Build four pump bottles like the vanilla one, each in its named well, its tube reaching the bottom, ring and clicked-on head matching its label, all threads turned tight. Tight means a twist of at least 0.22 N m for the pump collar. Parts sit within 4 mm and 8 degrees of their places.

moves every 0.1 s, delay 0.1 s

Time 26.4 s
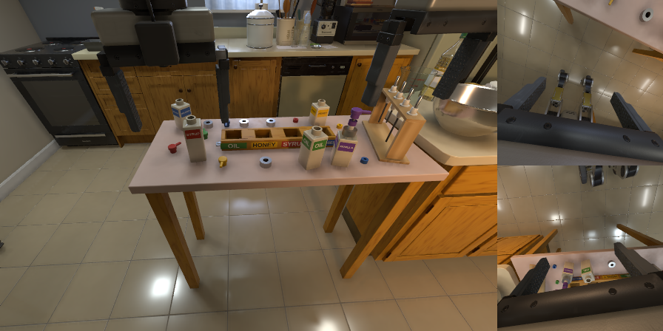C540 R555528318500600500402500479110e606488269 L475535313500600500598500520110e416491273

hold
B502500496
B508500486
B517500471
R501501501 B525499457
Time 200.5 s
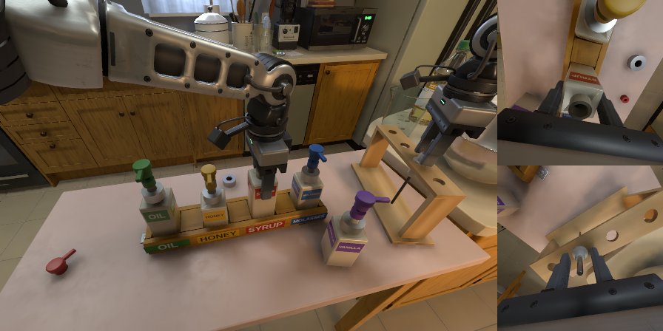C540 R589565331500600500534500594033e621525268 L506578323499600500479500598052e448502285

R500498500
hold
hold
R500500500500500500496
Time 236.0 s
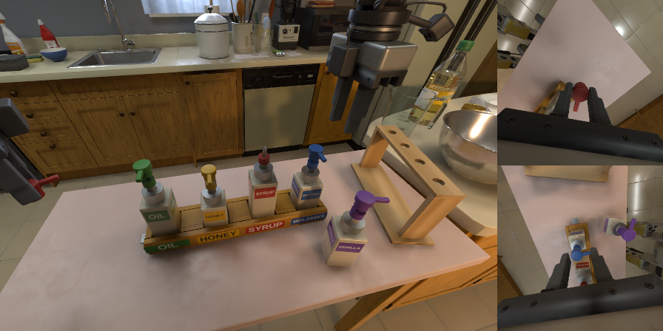C540 R542544327500600500525500403034e598494285 L424552298500600500440500580026e377507240

R529500503 L555484517500538499500e531481539
R516497502 L555487518500539499500
R506497501 L556488518500540499500
L557491518500540500500
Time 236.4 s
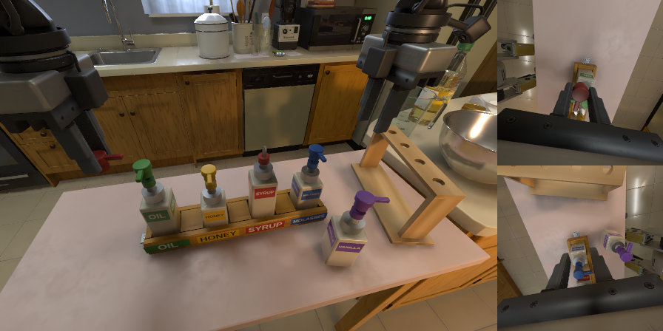C540 R553544328500600500525500403034e606500280 L448546305500600499494501600026e391499258

L557493518501540500500
L557494518501540499500e546497531
L557496518500540499500e549499528
L557498518500540500500e552503525
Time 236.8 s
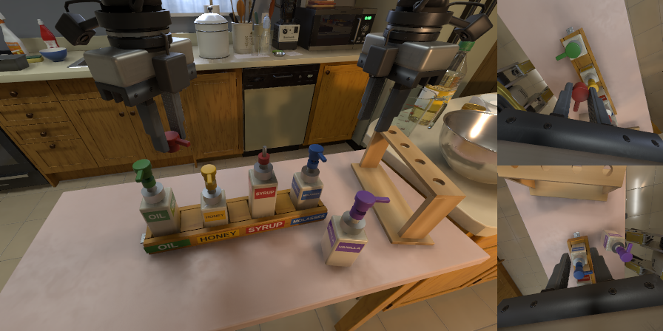C540 R554544328500600500525500403034e606500280 L473542313500600500551500586026e410497273

L557500518500540500500e555506522
L554502517501539499500
R500500500 L550505516501536499500
L538509513501528500500
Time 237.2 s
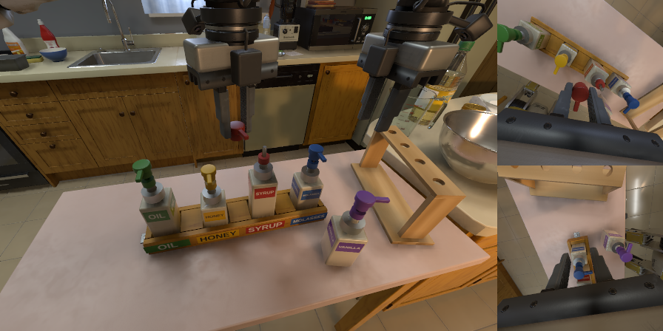C540 R553544328500600500525500403034e606500280 L497543320500600499590500543026e433499283

L524512508500517500500
L511511505500509500500
hold
hold
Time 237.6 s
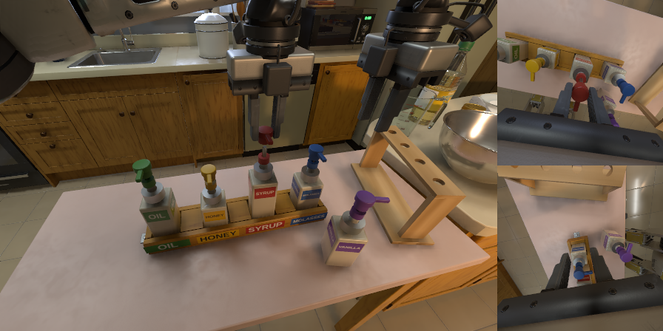C540 R553544328500600500525500403034e606500280 L506547323499600499598501521026e446503285

L500500500
hold
L500503500
L500509499500499500500
L500513500
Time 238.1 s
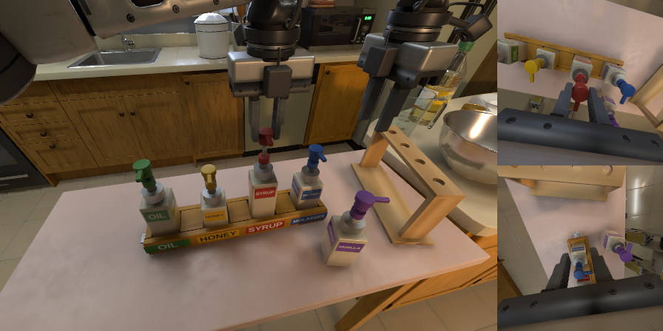C540 R553544328500600500525500403034e606500280 L506548323500600500598501521026e446503286

L500515500
L500515500
L500518499500500500500
L500519499
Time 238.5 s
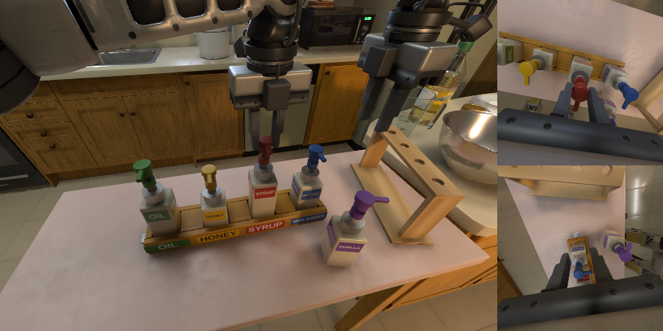C540 R553544328500600500525500403034e606500281 L506552323500600501598500522026e445506287

hold
L500509499
L500499500
L500494499
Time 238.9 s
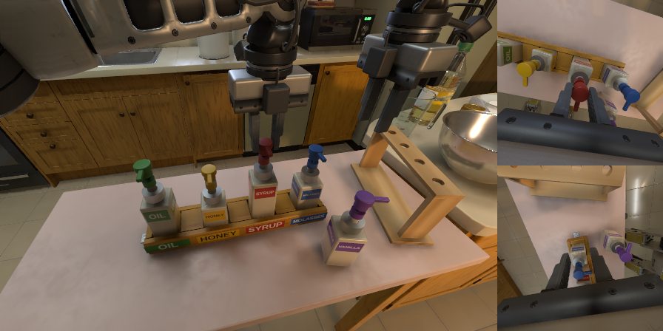C540 R553544328500600500525500403034e606500280 L506553323500600501598500522026e444506287

L499493499
L499495499
hold
hold
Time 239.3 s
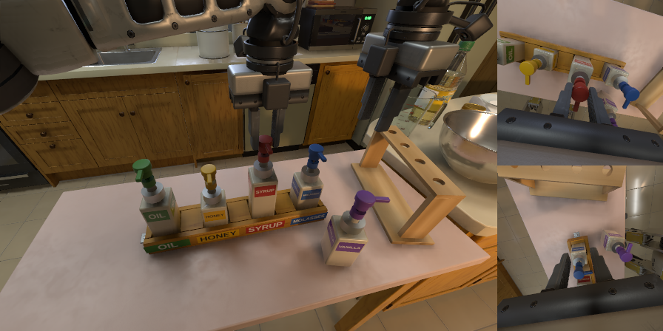C540 R554544328500600500525500403034e606500280 L506551323500600500598500522026e445505286

L500501500
L500504500
hold
L500500500500500500516
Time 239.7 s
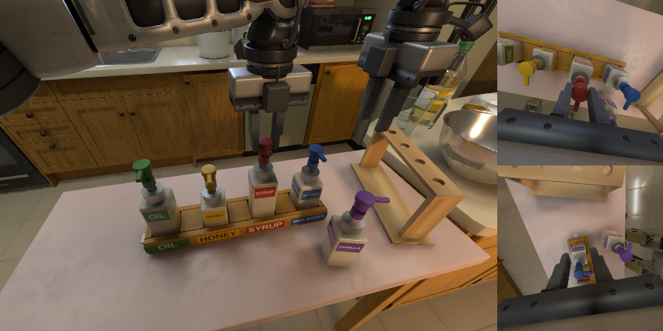C540 R553544328500600500525500403034e606500280 L506553323500600500598500522026e444506286

L500499500
hold
hold
L500499500
L500492500
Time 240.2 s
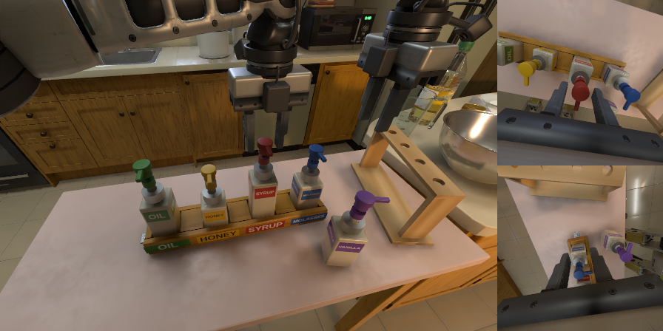C540 R553544328500600500525500403034e606500280 L506552323500600500598500522042e445506286

L500485499
L498480495
L495478489
L491474479
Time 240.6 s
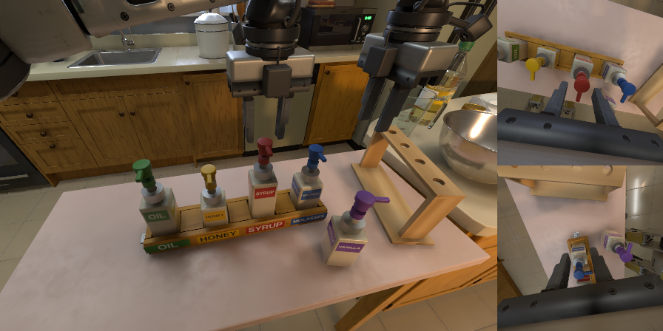C540 R553544328500600500525500403034e606500280 L505546322500600500598500522042e445503285

L488471471
L486472468
L486475469e479482488
L489483475
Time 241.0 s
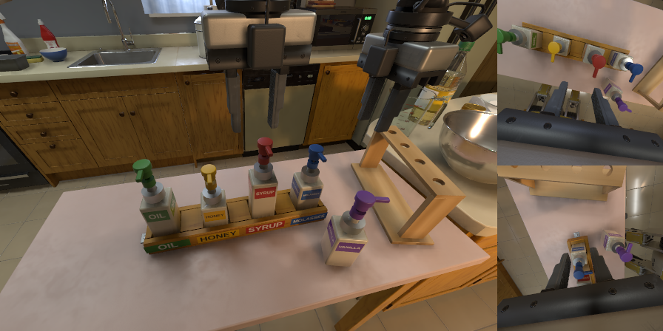C540 R553544328500600500525500403034e606500280 L500534310500600500598500522042e437497282

L493492483
L496498492
hold
hold
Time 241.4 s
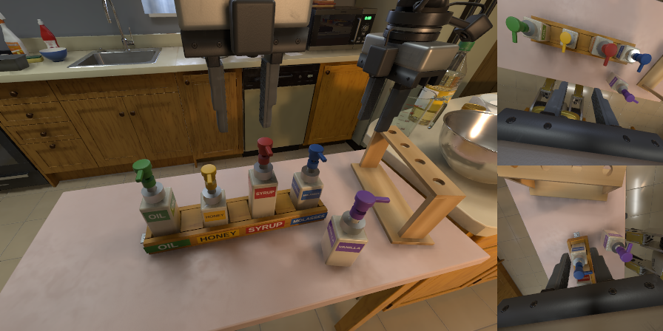C540 R553544328500600500525500403034e606500280 L497530303500600500598500522042e432493279

hold
hold
hold
hold
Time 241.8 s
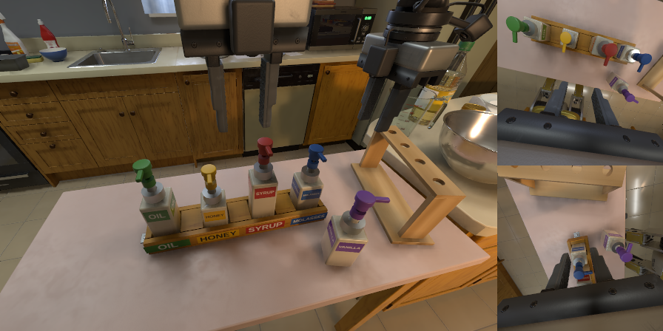C540 R553544328500600500525500403034e606500280 L497530303500600500598500522042e432493279

hold
hold
hold
hold
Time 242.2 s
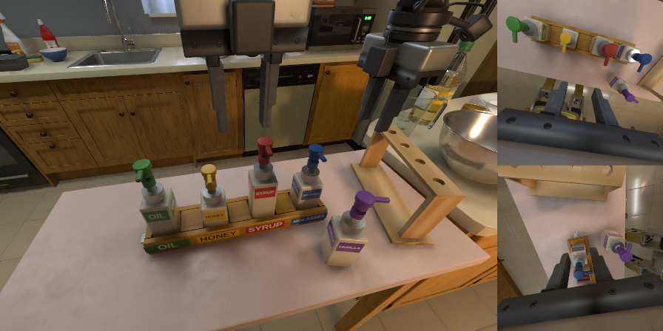C540 R553544328500600500525500403034e606500280 L497530303500600500598500522042e432493279

done
